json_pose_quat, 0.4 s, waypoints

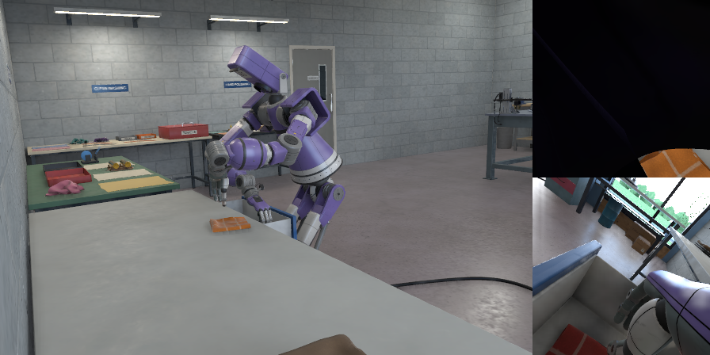R 268 162 706, -1 11 -99, -6 99 11, 22, tips 15 28 124, 21 66 125, 4 66 125, -13 66 122. L 515 309 888, -2 -5 -100, 33 94 -5, 47, tips 15 -16 124, 21 -77 126, 4 -78 125, -12 -78 122. Base. Camera 1126 1773 1257, -47 -86 -18, -87 48 -5
{"right": {"position": [0.268, 0.162, 0.706], "rotation": [0.001, 0.030, -0.998, -0.057], "gripper": 0.022, "thumb": [0.015, 0.028, 0.124], "index": [0.021, 0.066, 0.125], "middle": [0.004, 0.066, 0.125], "ring": [-0.013, 0.066, 0.122]}, "left": {"position": [0.515, 0.309, 0.888], "rotation": [0.008, -0.170, -0.985, 0.026], "gripper": 0.047, "thumb": [0.015, -0.016, 0.124], "index": [0.021, -0.077, 0.126], "middle": [0.004, -0.078, 0.125], "ring": [-0.012, -0.078, 0.122]}, "base": [0.000, 0.000, 0.000]}

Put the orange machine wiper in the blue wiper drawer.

{"right": {"position": [0.272, 0.150, 0.728], "rotation": [0.000, 0.016, -0.997, -0.070], "gripper": 0.024, "thumb": [0.015, 0.026, 0.124], "index": [0.021, 0.067, 0.125], "middle": [0.004, 0.067, 0.125], "ring": [-0.013, 0.068, 0.122]}, "left": {"position": [0.516, 0.309, 0.888], "gripper": 0.046, "middle": [0.004, -0.077, 0.126]}}
